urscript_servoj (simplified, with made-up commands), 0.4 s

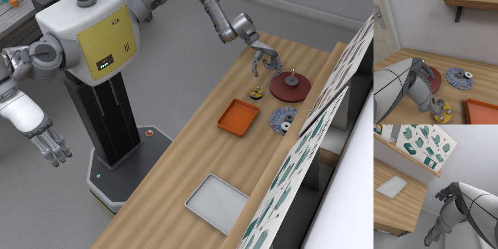R joints 59 116 -28 110 -71 77 -157, 443 -409 496, 0 0 -100, 100 0 0, 104, tips 9 -10 133, 25 112 135, 7 113 135, -11 113 131. L joints -20 67 -4 127 26 -42 98, 503 454 102, 38 -50 -78, -78 -63 3, 40, tips 13 -12 129, 16 -90 130, 7 -47 80, -11 -44 71. Torso joints 729. Base. Camera 1070 -522 1187, -46 41 -78, 73 68 -7
right: servoj([1.0264, 2.0184, -0.4968, 1.9120, -1.2473, 1.3406, -2.7325])
right: rq_move(0)
right: set_thumb([0.009, -0.010, 0.133])
right: set_index([0.025, 0.112, 0.135])
right: set_middle([0.007, 0.113, 0.135])
right: set_ring([-0.011, 0.113, 0.131])
left: servoj([-0.3564, 1.1640, -0.0722, 2.2185, 0.4539, -0.7349, 1.7190])
left: rq_move(157)
left: set_thumb([0.013, -0.012, 0.129])
left: set_index([0.016, -0.090, 0.130])
left: set_middle([0.007, -0.047, 0.080])
left: set_ring([-0.011, -0.044, 0.071])
set_torso([0.729])
set_base([0.000, 0.000, 0.0000])

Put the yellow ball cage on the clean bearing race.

right: servoj([1.0270, 2.0153, -0.4937, 1.9101, -1.2488, 1.3448, -2.7317])
left: servoj([-0.3762, 1.0228, -0.1427, 2.2297, 0.2798, -0.7704, 1.7415])
left: rq_move(156)
left: set_thumb([0.013, -0.011, 0.130])
set_torso([0.728])
set_base([0.000, 0.000, 0.0001])
